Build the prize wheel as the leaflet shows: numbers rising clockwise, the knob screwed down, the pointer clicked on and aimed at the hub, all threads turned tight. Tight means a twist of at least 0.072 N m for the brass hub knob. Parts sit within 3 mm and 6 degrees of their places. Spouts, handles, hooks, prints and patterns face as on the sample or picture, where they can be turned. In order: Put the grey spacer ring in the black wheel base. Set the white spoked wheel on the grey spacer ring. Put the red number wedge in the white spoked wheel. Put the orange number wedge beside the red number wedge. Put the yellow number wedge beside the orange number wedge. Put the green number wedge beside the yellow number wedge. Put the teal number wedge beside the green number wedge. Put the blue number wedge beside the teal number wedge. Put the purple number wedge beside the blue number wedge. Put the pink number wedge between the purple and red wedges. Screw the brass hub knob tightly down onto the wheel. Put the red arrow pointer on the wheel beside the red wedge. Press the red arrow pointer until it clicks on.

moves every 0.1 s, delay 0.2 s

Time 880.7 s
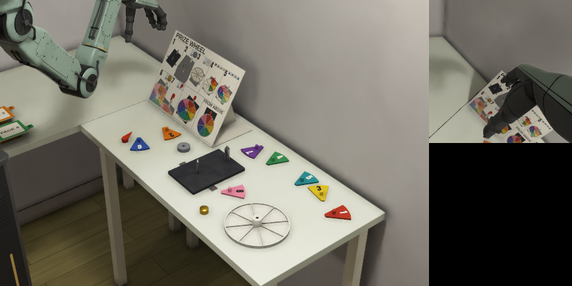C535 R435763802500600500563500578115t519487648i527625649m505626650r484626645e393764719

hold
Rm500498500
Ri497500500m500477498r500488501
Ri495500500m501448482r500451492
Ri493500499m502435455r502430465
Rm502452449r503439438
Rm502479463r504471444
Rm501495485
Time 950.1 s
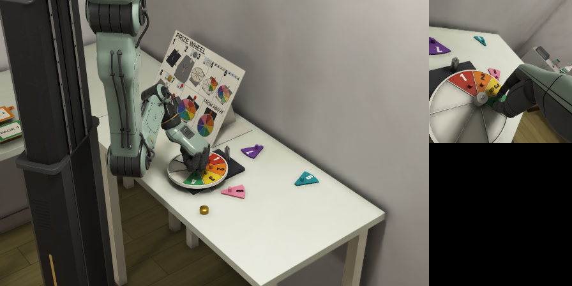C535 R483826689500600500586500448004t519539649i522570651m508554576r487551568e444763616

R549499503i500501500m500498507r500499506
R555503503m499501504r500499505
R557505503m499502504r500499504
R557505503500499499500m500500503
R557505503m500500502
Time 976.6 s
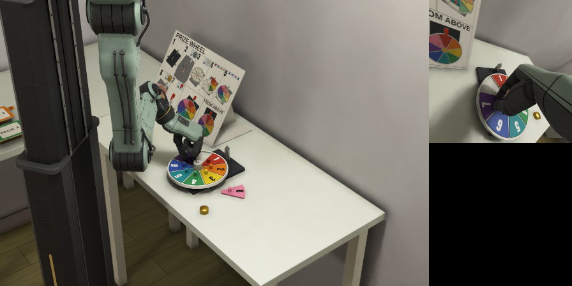C535 R478828709500600500600500493002t519541649i522570651m508554576r487551567e444763621

R513470488500492500500m500496507r500499506
R524483478500487500500m500499507r500499506
R532498471500482500500m500500506r500499506
R533506469500481500500m499502504
R530508472500482499500m499500503
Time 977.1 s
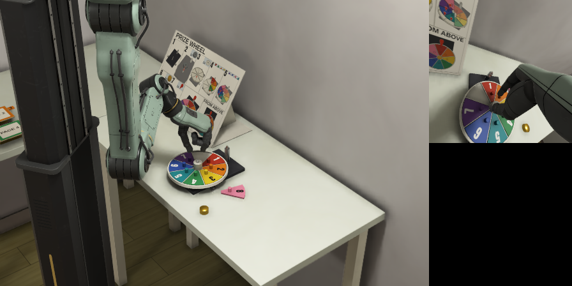C535 R486817702500600500600501509010t519536648i521577650m508552585r487549576e443763612

R527509475501483499500r500500501
R525508477501485499500m500500501
R524508478500486499500
R523509478500486499500
R520513480501486499500
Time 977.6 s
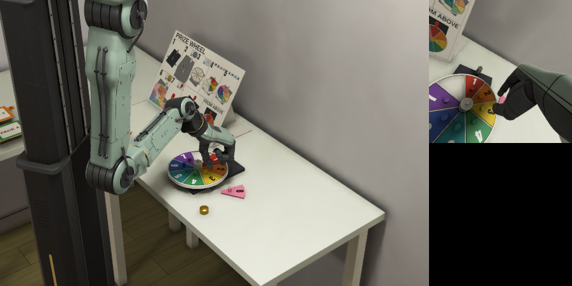C535 R500820689499600500593501538010t519535648i521577650m508552589r487548580e434761597

R517519483501486499500
R513521489500489499500
R507518495500493499500
R502512499500496500500
hold
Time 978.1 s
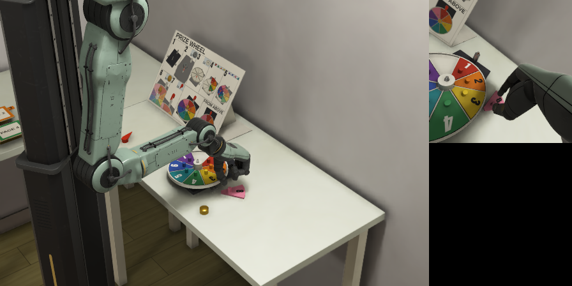C535 R511830679500600500579500561010t519535648i521577650m508552589r487548580e426760599

hold
hold
hold
R500501500t500499500i499501500
R500505499t500503500i500497500
R500509499t500504500i500496500
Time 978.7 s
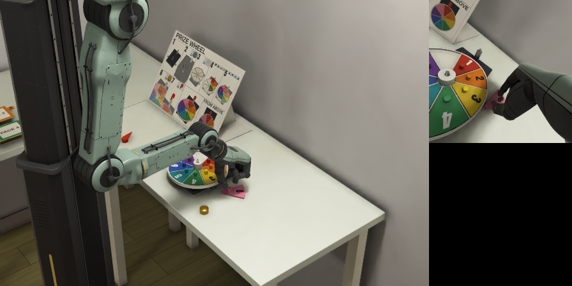C535 R511832679500600500578500563010t519535648i521577650m508552589r487548580e427761600

R500509500
R500508500t500503500i500496500
Rt500503500i500496500
Ri500496500
R500500500t500503500i501496500
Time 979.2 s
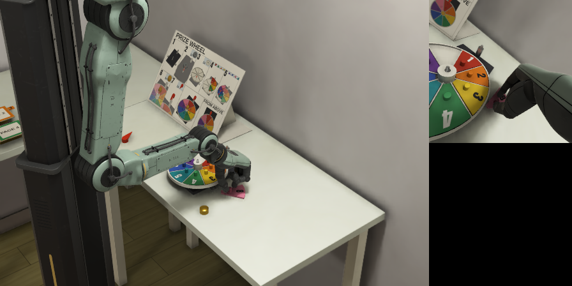C535 R511835679500600500578500563005t519539648i521574650m508552589r487548580e427761601

Rt500503500i501496500
Rt500501500i500501500
Rt500502499i500497499m500500499r500500499
Rt501506498i501493497m500500496r500500496
hold
Rt501506498i501493498m500500496r500500496
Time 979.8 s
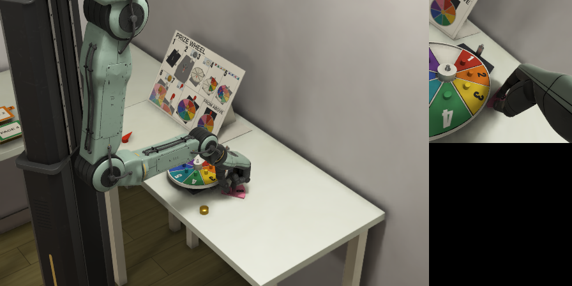C535 R511836679500600500578500563000t519542648i522570650m508553589r487548580e427761601

Rm500500496r500500497
R500498500500499500500m500500496r500500497
R499491501500496500500m500500496r500500497
R498482502500492500500m500500496r500501497
R495474506500484500500
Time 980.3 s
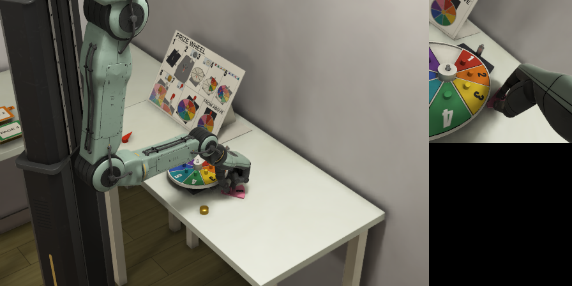C535 R511836679500600500578500563000t520542648i522568650m508553584r487548574e427761601

R491470513500477500500m500500497r500501497
R486475521500474500500m500500497r500501497
R482483526500472500500
R480488530500471501500m500501498r500501498
R478490531500471501500
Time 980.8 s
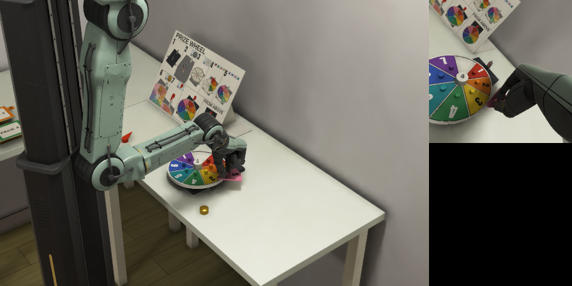C535 R506823684500600500553500585000t520542648i522568650m508553578r487550569e428761602

R477490532501470501500
R477491531501470501500
R478493530500471501500
R480497529500471501500
R483509524500473501500
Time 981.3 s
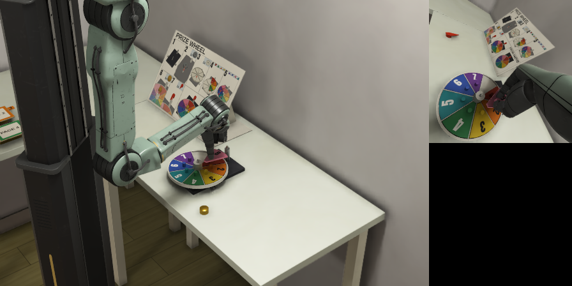C535 R496818699501600500506500600000t520542648i522568650m508554576r487551567e438763610

R487520518500476501500
R493522510500482501500
R498518504501490501500
R500511500501496501500
hold
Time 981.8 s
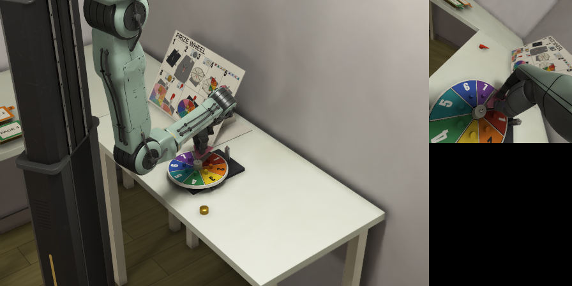C535 R487823712501600499456501590000t520542648i522568650m508554576r487551567e449763622

R500500499500500500500
hold
hold
R499502501
R499504501500499500500
R500505501
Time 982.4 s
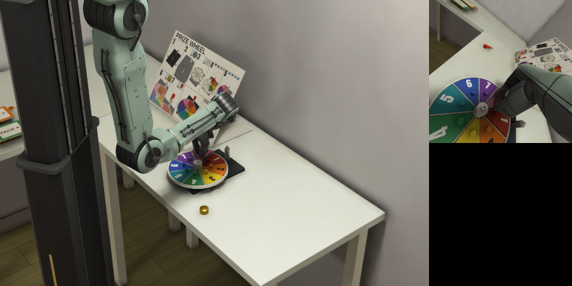C535 R487826712500600500452500588000t520542648i522568650m508554576r487551567e450763622

R500504500
R500503498
R499502495
R499501494
R499501495
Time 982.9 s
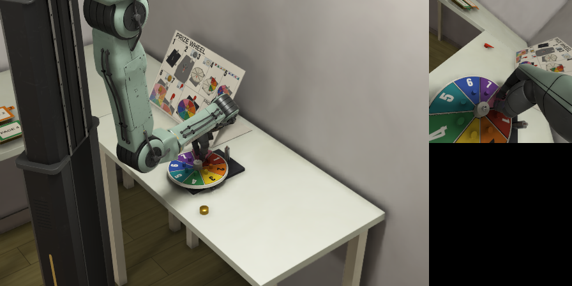C535 R487828712500600500452500588000t520542648i522568650m508554576r487551567e450763623

R499501499500499500500
R500500503
R500500502500499500500
R500500501
hold
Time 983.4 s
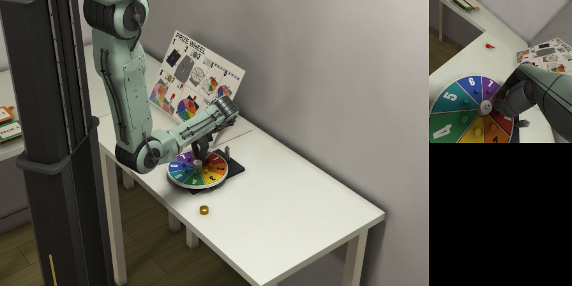C535 R486828711500600500451500587000t520542648i522568650m508554576r487551567e450763622

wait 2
Rt500503499i500497499
R500499500t499500500i500499500
Rt500499500i500501500
Ri500501500
Rt501499500i500501500
R500499500i500502500
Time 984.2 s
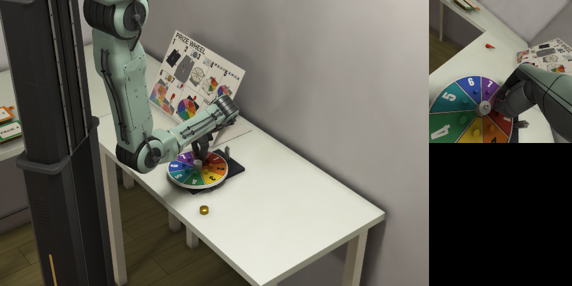C535 R486828711500600500451500587002t519541648i522569650m508554576r487551567e450763622

R500496500t500496500i499505500
R500492500i499504500
R500491500i499505500m500501504r500498505
R500492499m500499508r500497507
R500495499m500499505r500498509
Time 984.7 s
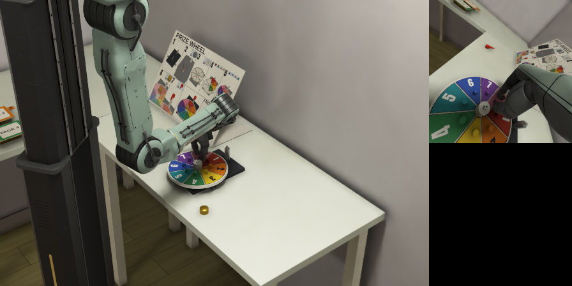C535 R486826711500600500451500587007t520538648i521573650m508554576r487551567e450763622

Rt500499501i500501500m500499507r500499507
Rm500499506r500500505
hold
R500498500t500498500i499502500m500500503
R500490499500499500500t500495500i499505500m500500502
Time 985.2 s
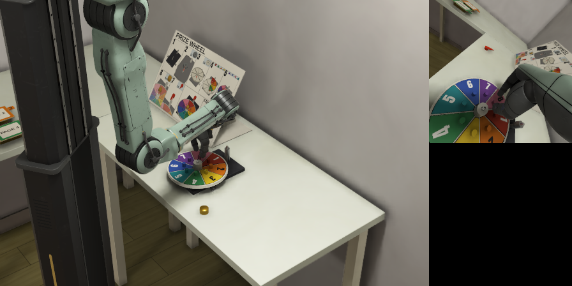C535 R486824711500600500451500587010t519536649i521577650m508553586r487548578e449763622

R500483495500498500500t500491500i499508500r500500501
R502482480500496500500t500490500i499510500
R503486464499494500500
R504495452499494500500
R504505446500494500500i500501500
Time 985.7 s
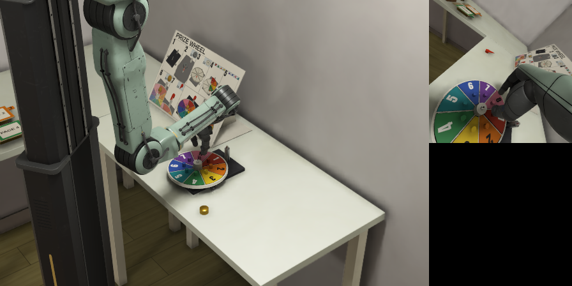C535 R487818707500600501448500585022t519528649i520584650m508552589r487548580e448763620

R504511444499494500500
R504512443499493500500
R505511443499493500500
R505512445498494500500
R504517453498494500500
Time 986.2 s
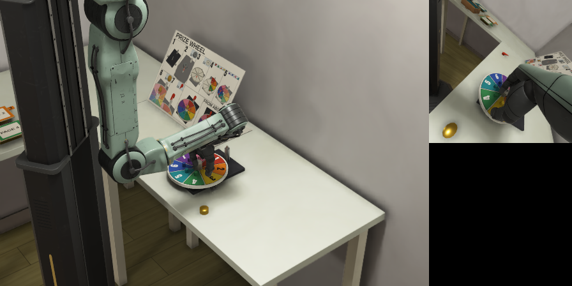C535 R489820679500600501438499578027t519524649i520588650m508552590r487548580e438763612

R502523463498494500500
R501523478498496500500
R500520491
R500511498499499500500
R500503499
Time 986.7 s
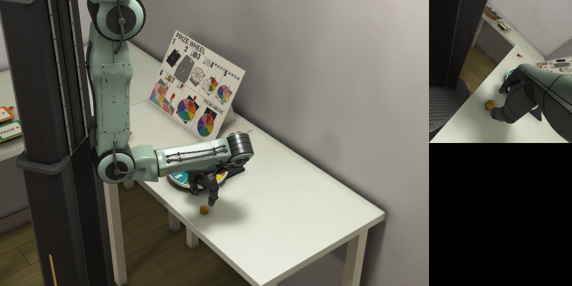C535 R490829656500600501430499572027t519524649i520588650m508552590r487548580e434763612

hold
R500500500
hold
hold
R500506500t501503500i500498500
R500512500t500506500i500494500
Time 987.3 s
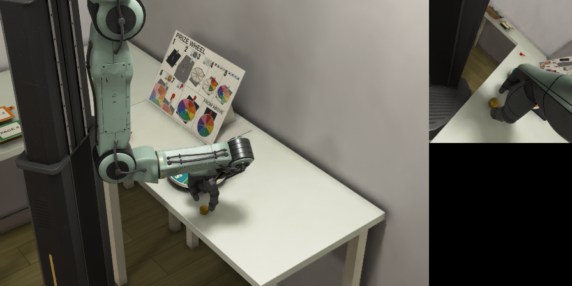C535 R490832656500600500430500571027t519524649i520588650m508552590r487548580e434763613

R500513500
R500511500t500505500i500494500
R500506500t500504500i501494500
Rt500504500i501494500
R500500500t500504500i501494500
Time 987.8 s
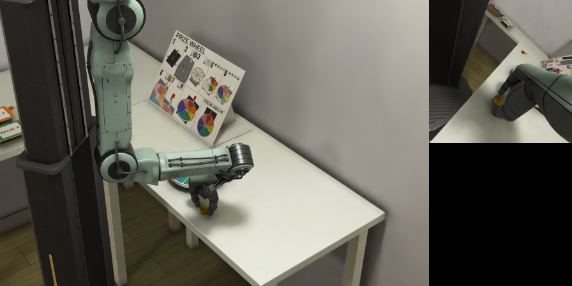C535 R490837656500600500430500571019t519530649i520583650m508552589r487548580e435763613

Rt500505500i500494500
Rt500502499i500497499
Rt501507498i501493498m500500498r500501498
Rt501512496i502488496m500499496r500500496
Rt501513497
Rt501513497i502487496m500500496r500500496
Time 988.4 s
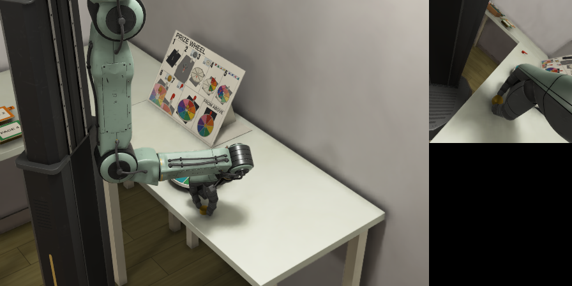C535 R490838656500600500430500571012t519533649i521577650m508552589r487548579e435763613

Rm500500496r500500497
R500498500m500500496r500500497
R500490501500498500500m500500496r500501497
R500481505500497500500
R499473515500495500500m500500496r500501497
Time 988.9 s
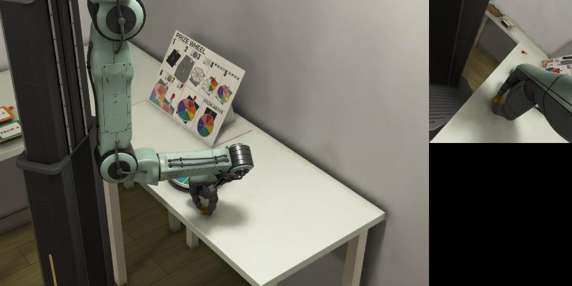C535 R490838656500600500430500571011t520534648i521576650m508552583r487548574e435763613

R496468527500492500500
R495474540500491500500m500501497r500501497
R494483550500491501500
R493488554500491501500
R492489555501491501500m500501499r500502499
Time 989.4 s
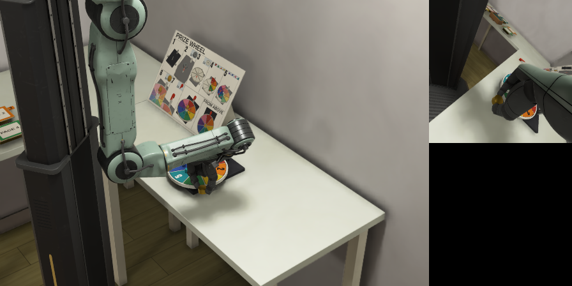C535 R489824667501600500422501563011t520534648i521576650m508552578r487550570e440763613

R493489552502491501500
R494490547501492501500
R496498533501493501500
R498506518501493500500
R499506506
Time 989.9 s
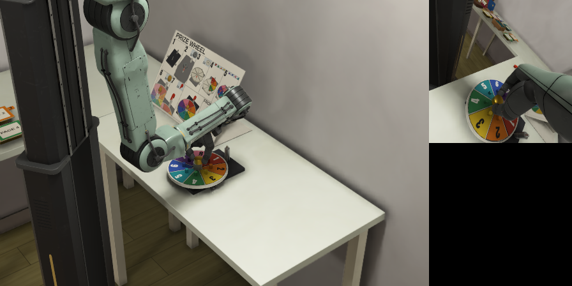C535 R485818695500600499412501548012t520534648i521576650m508554576r487552568e454762625

hold
R500500500501500501500
R500500500
hold
hold
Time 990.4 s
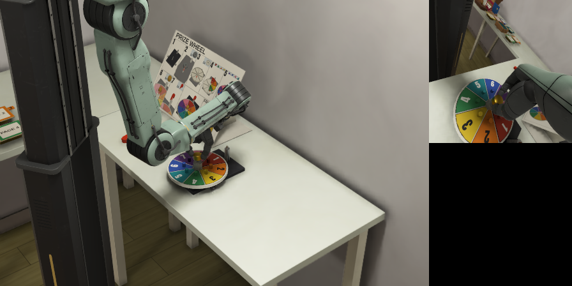C535 R485820700500600500410500543012t520534648i521576650m508554576r487552568e456762629

R500501500
R500502499
R500503499
R500505500
R500506500
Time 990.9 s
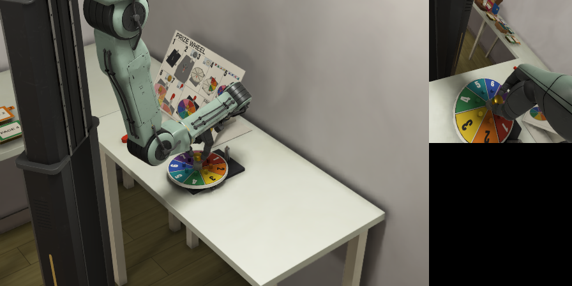C535 R485820700500600500410500543012t520534648i521576650m508554576r487552568e456762629

R500505500
R500503500
hold
hold
R500502500500514500500
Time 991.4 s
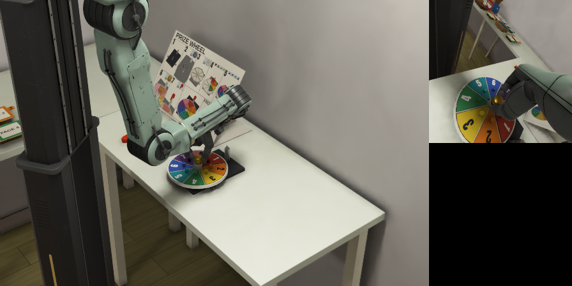C535 R485822700500600500410500543012t520534648i521576650m508554576r487552568e456761629

R500502500500527500500
R500501499500532500500
R500501499500532499500
R500502500500532499500
R500502500501533500500
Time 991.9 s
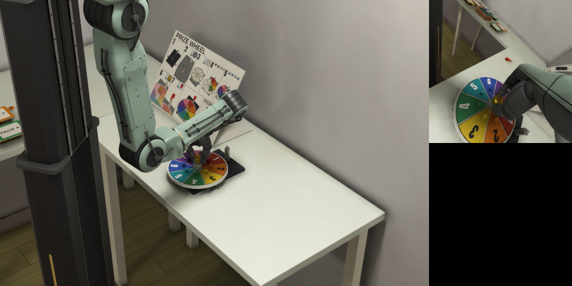C535 R485822700500600500428500569012t519534648i521576650m508554576r487552568e450763622

R499501499501533500500
R499501499500530500500
R499501500500519499500
hold
R500501500501501500500
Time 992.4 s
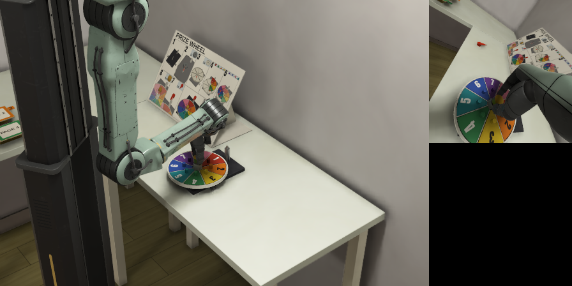C535 R485822700500600500474500597012t518534648i521576650m508554576r487552568e438763609

R500501500
Rt504513497
Rt503510498i501491498
Rt501503499i500497499
R499501501t499500500i500501500
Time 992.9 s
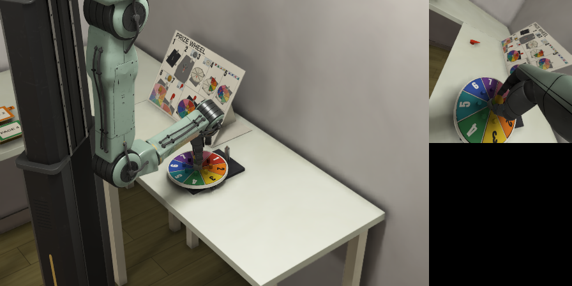C535 R485822700500600500485500599012t518534648i521576650m508554576r487552568e436763608

R499501503t499499500
R499501505i500501500
R499501506t501500500i500501500
R500501506t501500500i500503500
R500501506500500500500t501498499i499507500m500499504r500498503
